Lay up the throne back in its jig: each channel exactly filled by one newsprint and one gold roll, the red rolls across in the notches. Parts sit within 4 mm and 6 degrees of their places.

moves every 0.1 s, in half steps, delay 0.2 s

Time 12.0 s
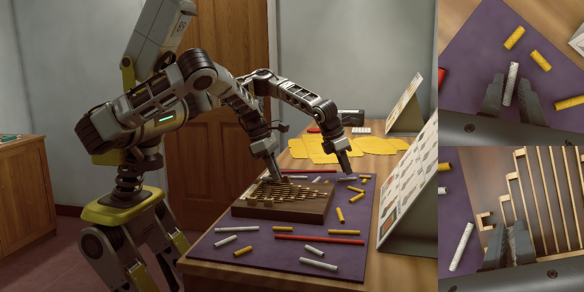C513 R539599553532594487463500407011e487513507 L600605578534594503507500400021e539533631

R500506498e506514489 L519510497
R500512498e510522485 L525518498
R500514500e510520489 L524522500
R498512502 L518520501
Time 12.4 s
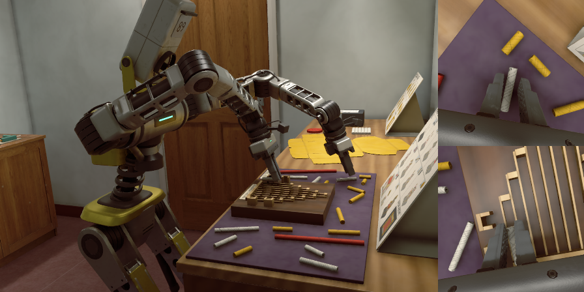C513 R539600553532594487463500407011e488514506 L602607577534594503507500400021e539534630

R496508501 L512516500
L506508499
R498502502500500500510 L502504500500498500489
R500500502
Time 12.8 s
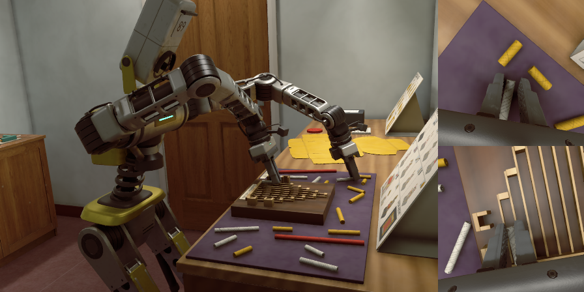C513 R539602553532594487463500407011e489516505 L606611577534594503507500400021e541537627

hold
hold
hold
R500492500 L500492500
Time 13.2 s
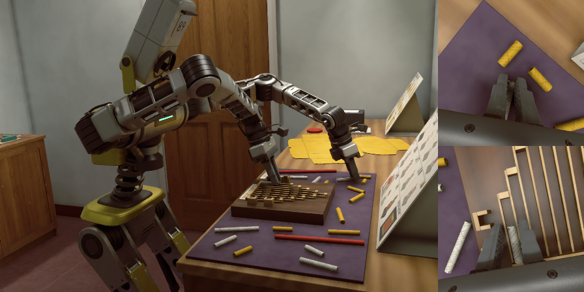C513 R539602553532594487463500407021e489516505 L606611578534594503508500400012e541537626

R501484496 L498482500
R499482478 L494470497
R501484454500502500500 L489460494500502500500
R507488420500510500500 L472450485500506500500
R508490396500516500500 L451448478500512500500
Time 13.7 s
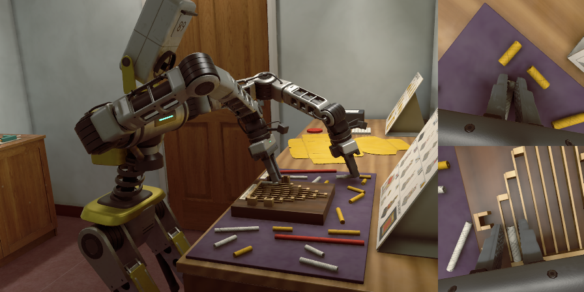C513 R539600551532594487463500407021e488515503 L605608577534594503508500400012e540536627

R507494380500522500500 L428456468500516500500
R508496374500526500500 L411468460500520500500
R508498372500528500500 L402480454500522502500
R508498372500528502500e469500440 L398488454500524502500
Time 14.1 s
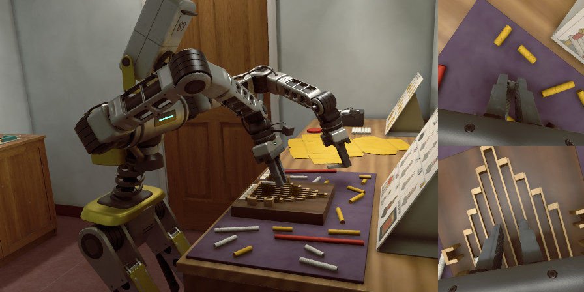C513 R541598531531594484453500412021e484513490 L596597573535594500500500400012e538530631

R508500372500528502500e468502446 L396494453500524502500
R508500372500528500500e470512445 L398498454500524500500e496480489
R508504372500528500500e471530437 L398502452500522500500
R508508372500528500500e475538439 L398506454500522502500
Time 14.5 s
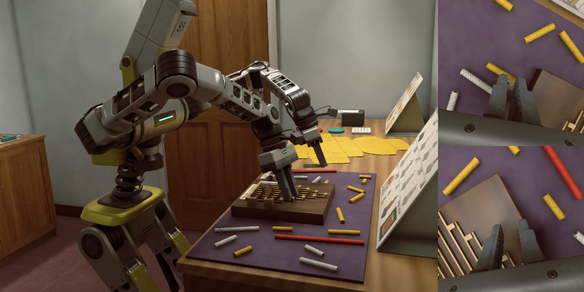C513 R543597504526594478436500423021e477513476 L574594563534594494483500401012e536526634

R507514378498526500500e478546446 L406508457500520502500
R508516388498522500500e483544457 L417510463500516502500
R507522406498514500500e488532472 L434514469500512500500
R505526430500508500500e491530478 L449516478
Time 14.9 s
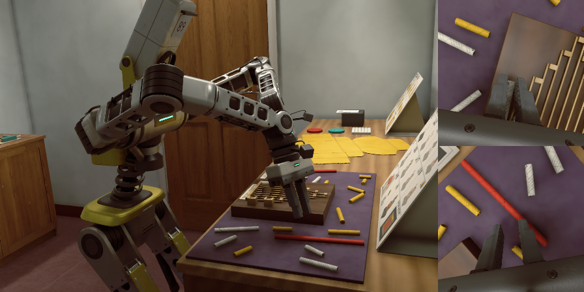C513 R545599477521594474422500438021e472521463 L553595553533594489468500405012e536522628

R502526460e495532483 L468516487
R501522480e498528488 L485514492
R501512494 L494510497500500502500
hold
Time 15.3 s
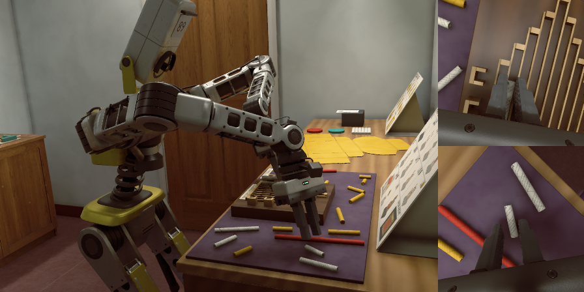C513 R546604461519594472417500444021e470528458 L542598548532594487463500407012e537522621

hold
hold
R507504493 L502502500
R514510486 L502506500
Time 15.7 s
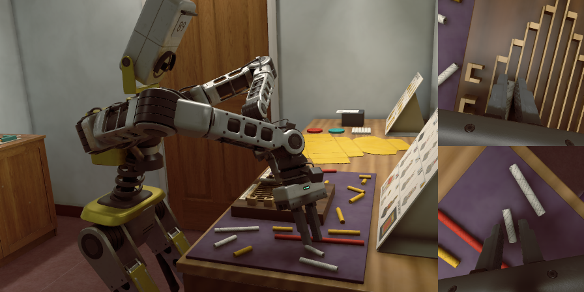C513 R546606460519594472417500444021e470530457 L541599547532594487463500407012e538522621

R517516482 L502512500
R515520484 L500512500
R512520488 L498510500
R507516491 L496506501
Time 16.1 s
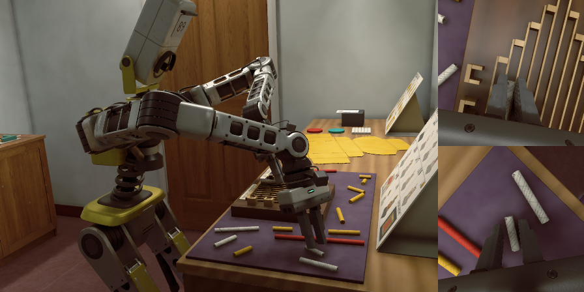C513 R548607458519594472417500444021e471532458 L542601548531594487463500407012e538523621

R503510494 L496504501
R500504498498500498488 L498502500500500500510
R500500500
hold
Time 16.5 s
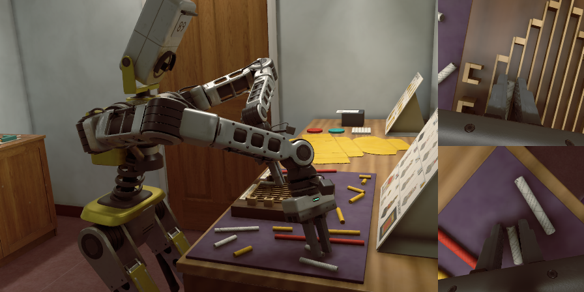C513 R550611456519594472418500443021e473535458 L541602548532594487463500407012e538524620

hold
R500498500 L500498500
R500492500 L500492500
R500484500 L502484502
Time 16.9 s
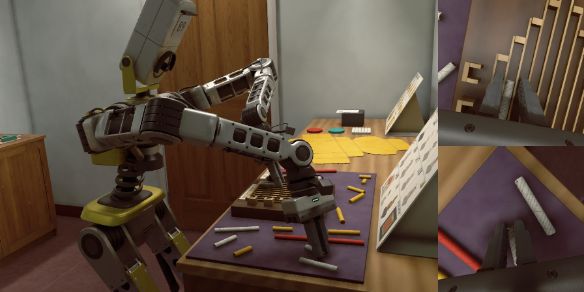C513 R550611456520594472418500443011e472534458 L541602548531594487463500407022e538524620

R499470504 L511476506
R496458512500498500500 L526472512
R489450531500494502500 L553476523
R484450552500486502500 L574484534500502500500
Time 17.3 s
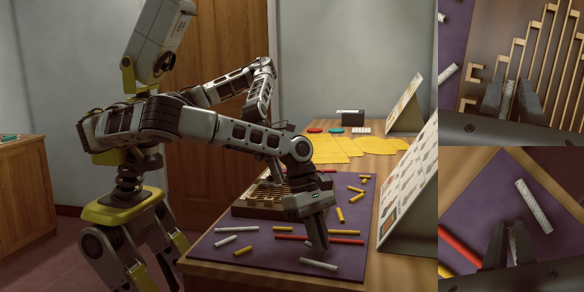C513 R550608456520594472418500443011e472533458 L542599548531594487463500407022e538523622

R476456577500478500500 L592490543
R471466595502474500500 L604496549500502500500
R468478602502472500500 L608500549e492514539
R467490604500470500500e500472514 L609502552500502498500
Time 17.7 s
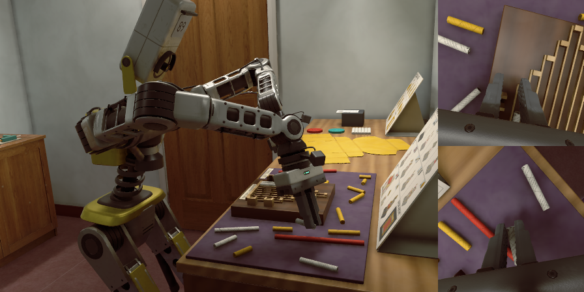C513 R546597466522594473424500436011e469526458 L556595555531594487462500408022e536524632

R465496606500470500500 L610500550500504498500
R465498608500472502500 L609502552
R467500608500472502500 L608506549
R467502606502472500500 L606510549500502498500
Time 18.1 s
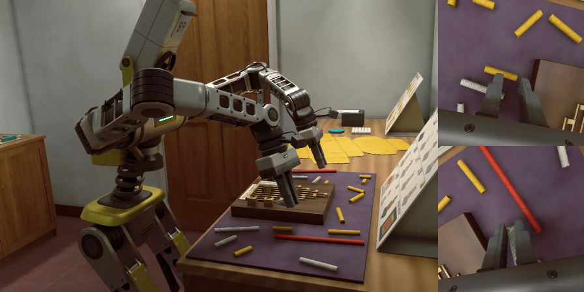C513 R539594488528594479439500421011e468520460 L579595566531594486460500408022e535528638

R468504598502474500500 L598516544500504498500
R472508587500478500500 L589522538
R477514569500486500500 L568530529
R484520552502492500500e522498528 L547534522
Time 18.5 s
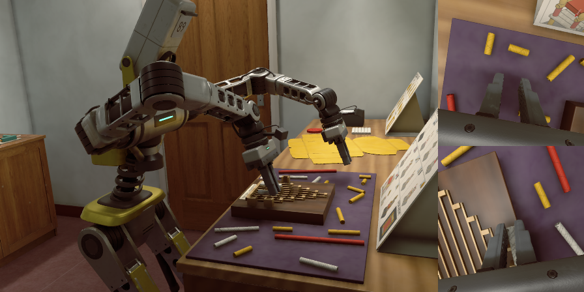C513 R531594511531594485456500410011e472517466 L601597576531594486459500409022e537533637

R491520529 L525530510
R496516514 L512522504
R497510504
L500504500
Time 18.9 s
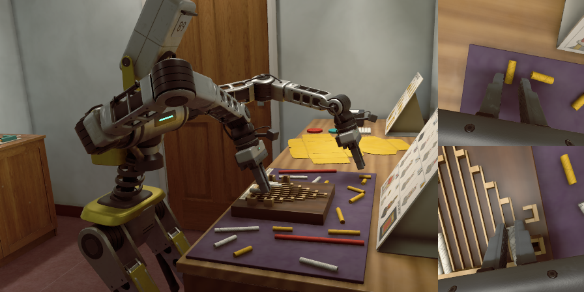C513 R528598522532594487463500407011e477517472 L612604581531594485458500409022e539539633

hold
R500500500 L500500500
L502500500
R500504500 L507504495
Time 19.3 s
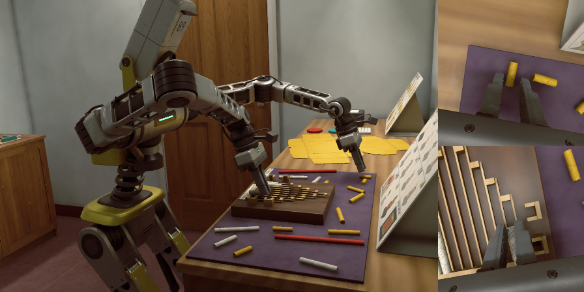C513 R527599523532594488463500407011e477518472 L613606582531594486458500409022e540539633

R500506500 L514510490
R500512500 L518516489
R498514500 L520520491
R498512502 L515520492
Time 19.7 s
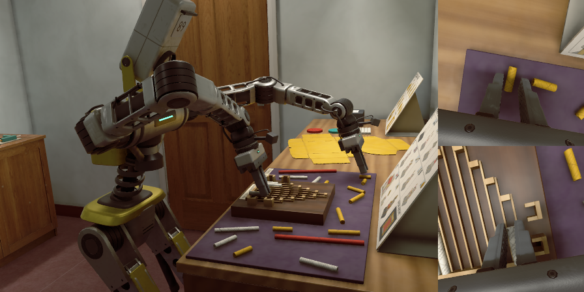C513 R527600523532594488463500407011e478518472 L615607580531594486458500409022e540540631

R496506501 L509516493
L505510497
R498502500500500500510 L502504500500500500488
hold
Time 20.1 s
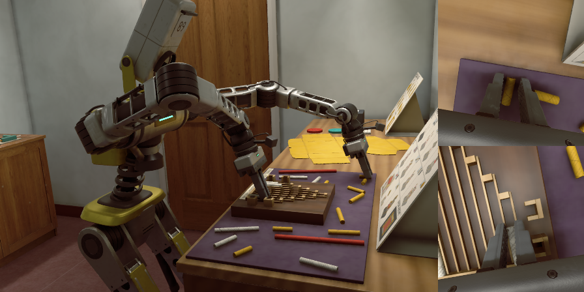C513 R527602523532594487463500407012e478519472 L618611579531594486458500409022e542543626

hold
hold
R502498500 L500498500
R502490500 L500492500
R500482500 L498484500
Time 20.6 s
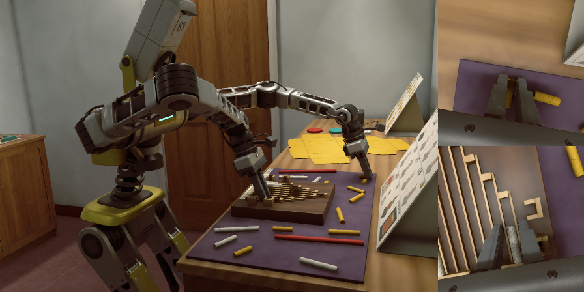C513 R527602523532594487463500407022e478519472 L618611579531594486458500409012e542544625

R498474498 L494470499
R497470495 L486456496
R490474484500496500500 L468448487
R480484471500488500500 L443448475
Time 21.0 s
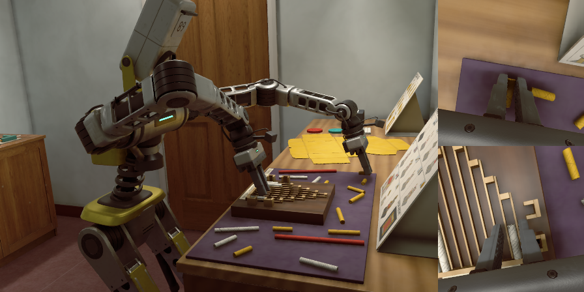C513 R527598523532594487463500407022e477518472 L617606579531594486458500409012e541542626

R471494453500474500500 L418456465500498500500e483452534
R463498439500460500500 L401468460
R456500430500448500500e411512421 L391480457502498502500
R453500426500442500500 L389488456502496502500
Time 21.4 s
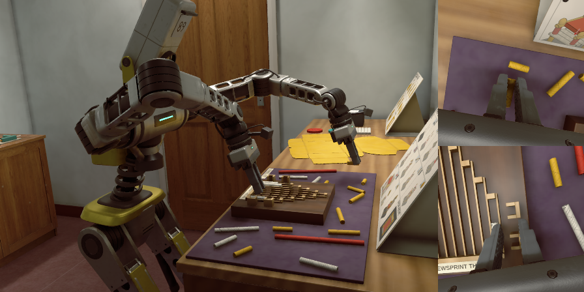C513 R522595515533594492476500403022e470516465 L603596573532594486459500409012e539534632

R451502423500440502500 L390496454
R451504423498438502500 L388500454
R451506423498438500500 L388500454500498502500
R453510426500440500500 L390500454
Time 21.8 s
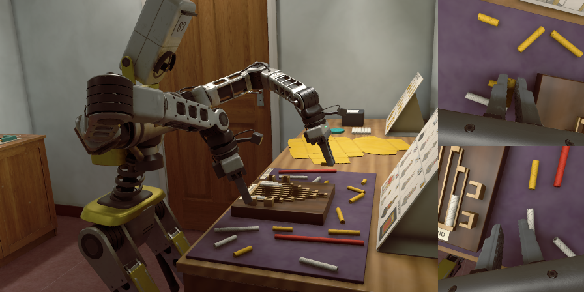C513 R512595499533594506517501402022e449521447 L580594563532594487461501408012e536527636

R458520433500446500500 L397504458500498500500e501476466
R465528442498454500500 L409508463
R472534457498468500500 L427514472
R482534473500482500500 L445520477
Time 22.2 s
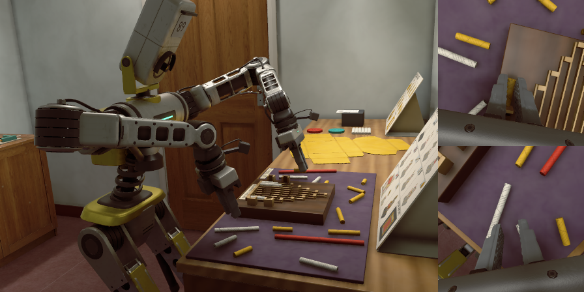C513 R503598484529594519555500417022e427531439 L558594554532594487462501407012e536523631

R492528487 L468522487
R497520493 L483518493
Re502496500 L494510497
hold
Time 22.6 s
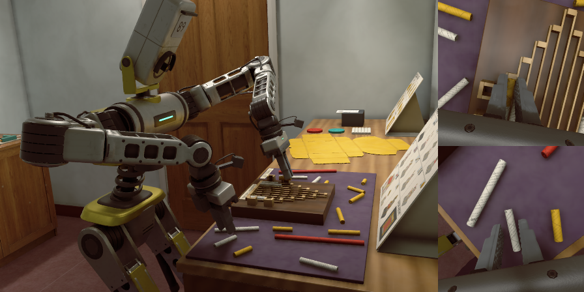C513 R500605479527594523565500424022e421537437 L548598550532594488462501407012e537522624

R502500500
hold
R500500500 L502502502498498500500
L502504502496498489500
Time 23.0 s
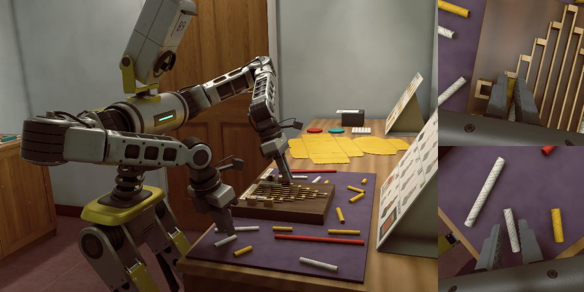C513 R500606479527594522564500424022e421536437 L547599549532594487462500407012e537522623

R502500502 L500508502493500483500
R507504507 L496504499494502487500
R512510514 L496504501
R516516517 L498506502501500504500
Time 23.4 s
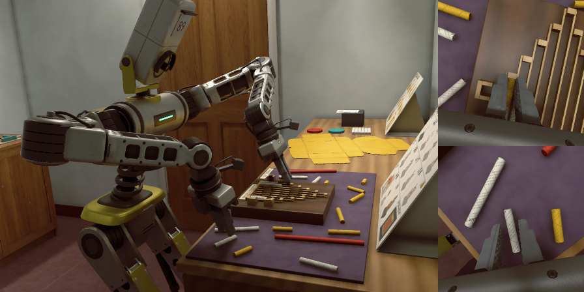C513 R500606479527594522564500423022e422536437 L547600550539591484463500407012e538523624

R518520515 L498508502504498511500
R514520512 L498508500506500513500
R509516507 L498508500504500511500
R504510503e504512499 L498506500503500507500
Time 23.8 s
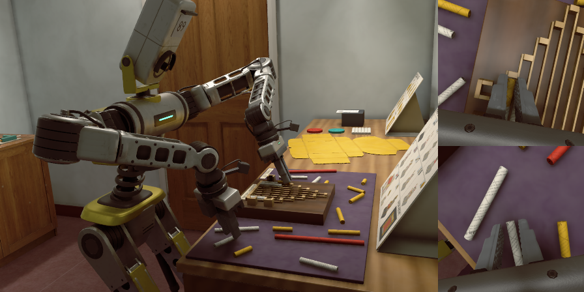C513 R503609482526594522564500424022e427536438 L547601550536592486463500407012e538523624

R500504500500500500488e502514500 L498502500501500504510
R500500500e500508500 Le498494498
hold
hold
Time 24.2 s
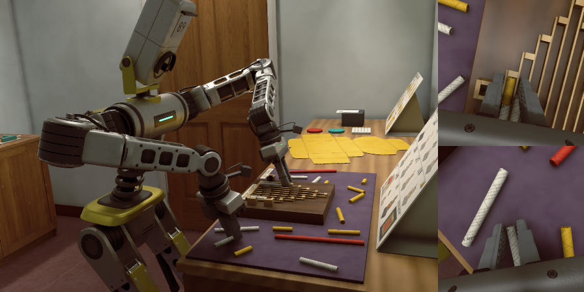C513 R504611483526594522564500424011e429538438 L546602550531594487463500407022e538524623

hold
R500492500 L502494500
R500482500 L502484500
R500472502 L512472504500498498500
R503466505500504500500 L525466508500494500500
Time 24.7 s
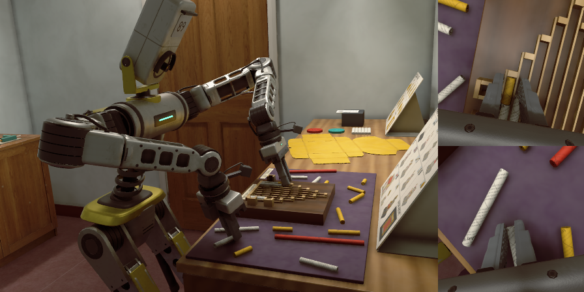C513 R504611483526594522564500423011e429538438 L547602550531594487463500407022e538523623

R510456514500514500500 L548468514500478500500
R518450527500526502500 L570474519500460500500
R528456543500538502500 L584484521500446500500
R538464555500548500500 L589490524500438500500
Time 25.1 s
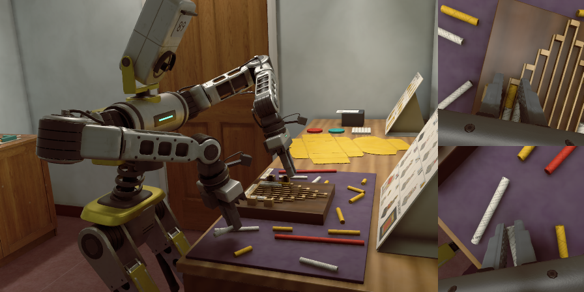C513 R505603484528594521561500421011e429535438 L552595551532594490469500405022e537521626

R545474564500554500500e586450534 L591496526500432500500e505500470
R550482569500556500500 L591498526500432498500
R552492571500556500500 L593500525500432498500
R550498571500558500500 L591504525500432500500
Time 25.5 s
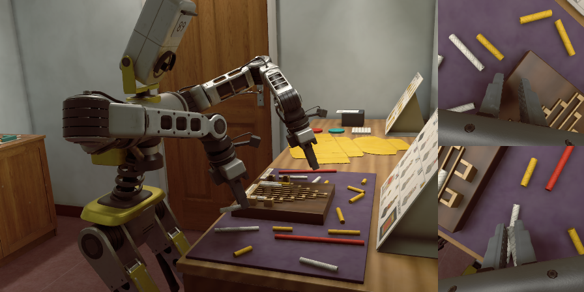C513 R512595495532594511532500405011e442527443 L570593557533594504513500401022e537522622

R548502570500558500500 L591508525500434500500
R546504568500554498500e590480581 L589512524500436498500
R541508559500544498500e573488574 L581520523502442498500
R535508550502536498500e557496564 L570526519500448498500
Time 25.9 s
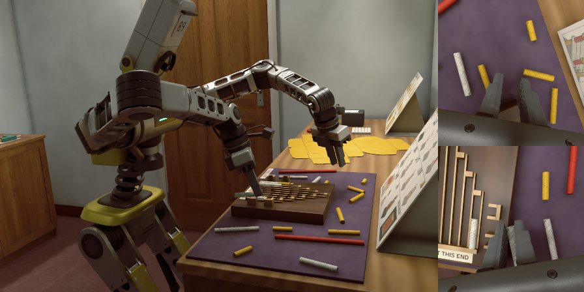C513 R523594510533594497491499400011e464520457 L590594562527594520559500419022e540526612

R528512541502524500500 L555534513500462498500
R523516534500514500500 L541540510500476498500
R517516523 L525538506500488500500
R508514511 L514528504
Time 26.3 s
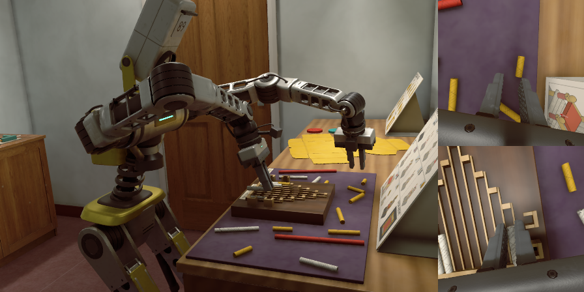C513 R530596522532594488465500406011e477519471 L605599566518594529585500447022e541537597

R503508505 L504516501
R500504502
R500500500
hold
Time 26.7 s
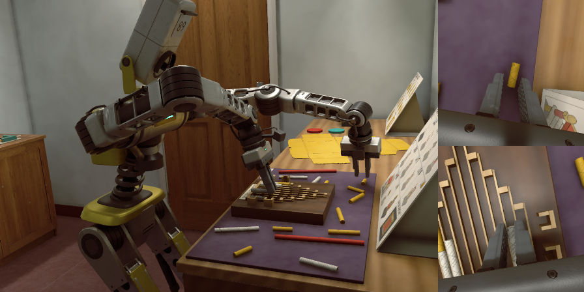C513 R533599525532594487463500407011e481521475 L608605567516594530588500452022e540544591

hold
R500502500 L505502505
R500506500 L511508510
R500510500 L514514514
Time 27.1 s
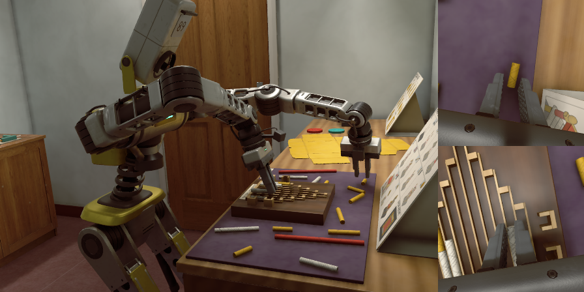C513 R533599525532594487463500407011e481521474 L608606567516594530588500452022e540544591

R498512500 L514520514
R498512502 L510520512
R496510501 L507518509
R496506501500502500500 L503512507
